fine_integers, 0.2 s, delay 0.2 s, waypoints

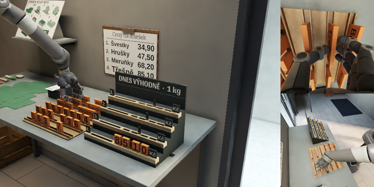R 641 171 914, 17 4 -98, 95 24 18, 20, tips 0 -7 173, 30 39 178, 0 36 178, -30 37 178. Camera -56 -1275 1517, 61 71 -34, 76 -65 0
64133,17069,91372,18623,23832,2143,2001,0,-688,17331,3034,3875,17779,0,3643,17847,-3034,3720,17848

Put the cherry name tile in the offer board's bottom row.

64079,17066,91434,18635,23855,2067,1982,0,-679,17338,3034,3833,17839,0,3663,17847,-3034,3689,17842
